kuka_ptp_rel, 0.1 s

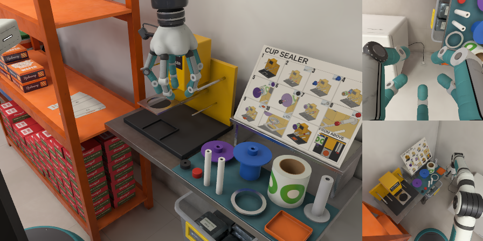R joints 10 44 73 -3 58 -6, 723 -122 1280, 8 -5 -100, 100 -4 8, 57, tips 0 -43 147, 32 -10 147, 19 27 147, -19 27 147, -32 -10 147. Torso joints 985. Base. Camera 789 -804 1619, -7 84 -53, 100 8 0

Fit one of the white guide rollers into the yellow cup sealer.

PTP_REL {A1 -0.54, A2 1.63, A3 -2.64, A4 -0.23, A5 0.98, A6 3.19}
GRIP(45.3)
SET_thumb({thumb_x 0.0, thumb_y 3.3, thumb_z 0.0})
SET_index({index_x -1.6, index_y -0.2, index_z 0.0})
SET_middle({middle_x 0.5, middle_y -1.0, middle_z 0.0})
SET_ring({ring_x -0.5, ring_y -1.1, ring_z 0.0})
SET_little({little_x 1.4, little_y -0.2, little_z 0.0})
